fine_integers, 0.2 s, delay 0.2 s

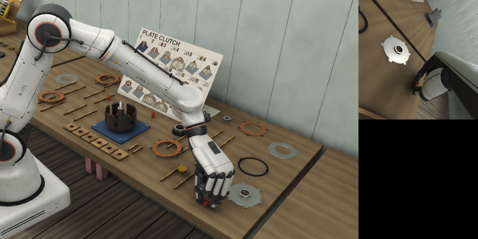R 424 -453 23, -27 -4 -96, 11 -99 1, 8, tips 21 46 177, 24 87 178, 8 62 106, -14 57 94, -30 56 84. Base. Camera -289 -957 802, 64 57 -51, 70 -71 7
42430,-45341,2274,30797,1609,-4343,761,2145,4561,17683,2380,8730,17841,778,6174,10558,-1397,5705,9365,-3036,5553,8443,0,0,0

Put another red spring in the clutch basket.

42413,-45340,2593,30793,1607,-4318,884,2142,4460,17677,2217,8807,17834,768,6160,10553,-1404,5722,9327,-3006,5555,8445,-2,7,0
